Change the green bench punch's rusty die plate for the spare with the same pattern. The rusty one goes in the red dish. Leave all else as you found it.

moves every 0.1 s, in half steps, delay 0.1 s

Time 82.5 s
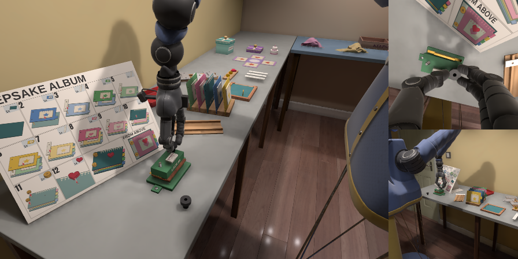C533 R483605395500600500519500598016t500481676i515518677m485520678e527444463

R504498498499394498500
R504498498500396500500
R503498501500396500500e503476471
R503498501500404500500t500508497i500494498m500493498e500492491
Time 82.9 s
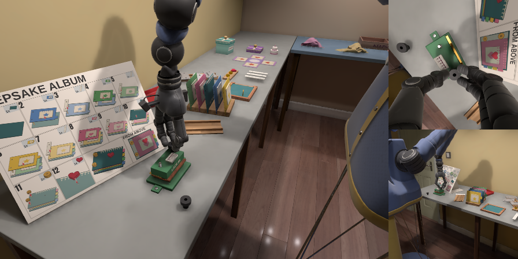C533 R484605395500600500438500579016t500480676i515518677m485520677e527438456

R502498499500416500500t500501500i500501500m500500501e498510513
R500498500t500499500i500502500m500502500
R500496500500514500500t500498500i500503500m500503500
R500496496500562500500t500498500i500503500e495544549
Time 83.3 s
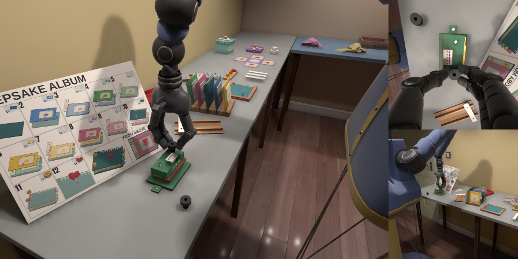C533 R484604396500600500410500544020t500478676i515520677m485521678e528437456

R500496496500590500500t500499499e494562565
R499496498500602500500
R498496496502606499500i500501500
R499496494503604501500t500499501i500502500m500501500
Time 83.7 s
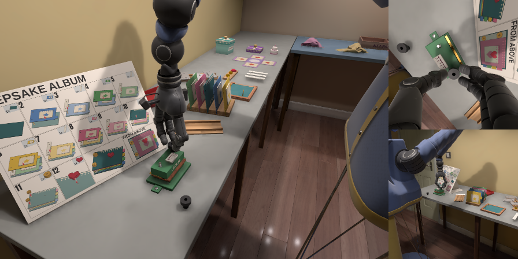C533 R484604396500600499455501589024t500476676i515522678m485523678e527446466

R500498496503604501500t500498501e496532525
R501498497501606502500
R499498498500604500500e497532524
R499500498500604500500
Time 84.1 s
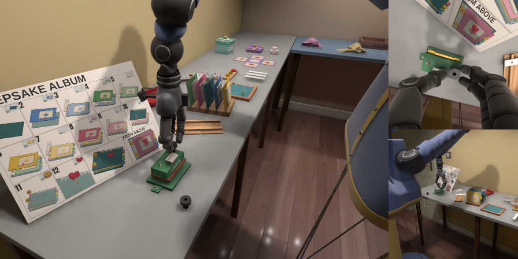C533 R483604395500600500529500596027t500475676i515524678m485524678e527452471

R499500498501602502500
R499498498501602502500e497532520
R501498497500600500500
R500498500502600499500
